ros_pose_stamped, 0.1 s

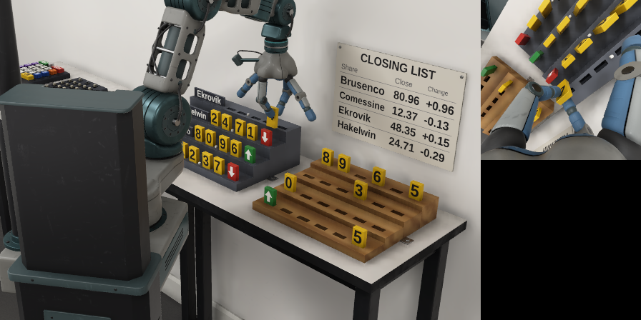R 556 -233 127, 0 0 -100, 82 -58 0, 8, tips 0 -13 157, 124 0 138, 0 14 158, -124 0 138. Base. Camera -1149 -449 764, 90 16 -41, 18 -98 1
pose: {position: {x: 0.5557, y: -0.2326, z: 0.1266}, orientation: {x: 0.887, y: 0.461, z: -0.003, w: 0.001}}
gripper: {position: 0.0077}
thumb: {thumb_x: 0.0000, thumb_y: -0.0127, thumb_z: 0.1569}
index: {index_x: 0.1239, index_y: 0.0000, index_z: 0.1378}
middle: {middle_x: 0.0000, middle_y: 0.0140, middle_z: 0.1584}
ring: {ring_x: -0.1239, ring_y: 0.0000, ring_z: 0.1377}
base: {forward: 0.0000, left: 0.0000, turn_left: 0.000}

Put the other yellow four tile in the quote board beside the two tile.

pose: {position: {x: 0.5951, y: -0.1939, z: 0.1365}, orientation: {x: 0.887, y: 0.462, z: -0.001, w: 0.000}}
gripper: {position: 0.0000}
thumb: {thumb_x: 0.0000, thumb_y: -0.0078, thumb_z: 0.1545}
index: {index_x: 0.1239, index_y: 0.0000, index_z: 0.1377}
middle: {middle_x: 0.0000, middle_y: 0.0071, middle_z: 0.1550}
